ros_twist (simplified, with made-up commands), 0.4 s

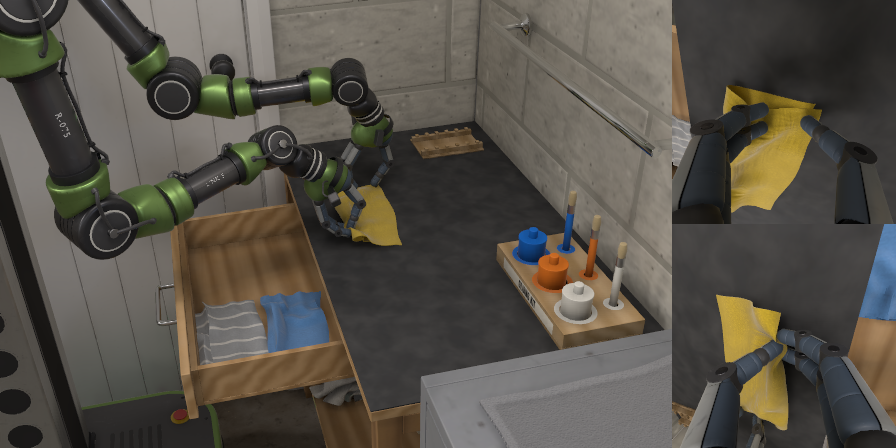R 550 -33 830, 28 0 -96, -96 -7 -28, 0, tips 0 -10 143, 12 2 145, -12 1 146. L 632 143 828, -19 0 -98, 97 13 -19, 35, tips 0 27 146, 12 -25 146, -12 -25 147. Base. Camera 278 -1309 1649, 17 83 -53, 97 -22 -5

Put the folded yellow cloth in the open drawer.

right_twist: {linear: {x: 0.000, y: 0.000, z: 0.000}, angular: {x: 0.00, y: 0.00, z: 0.00}}
right_gripper: {position: 0.000}
right_thumb: {thumb_x: 0.000, thumb_y: 0.000, thumb_z: 0.000}
right_index: {index_x: 0.000, index_y: 0.000, index_z: 0.000}
right_middle: {middle_x: 0.000, middle_y: 0.000, middle_z: 0.000}
left_twist: {linear: {x: -0.079, y: -0.008, z: 0.046}, angular: {x: 0.00, y: -0.29, z: -0.09}}
left_gripper: {position: 0.017}
left_thumb: {thumb_x: 0.000, thumb_y: -0.012, thumb_z: -0.003}
left_index: {index_x: 0.000, index_y: 0.004, index_z: 0.000}
left_middle: {middle_x: 0.000, middle_y: 0.008, middle_z: 0.000}
cmd_vel: {linear: {x: 0.000, y: 0.000}, angular: {z: 0.000}}
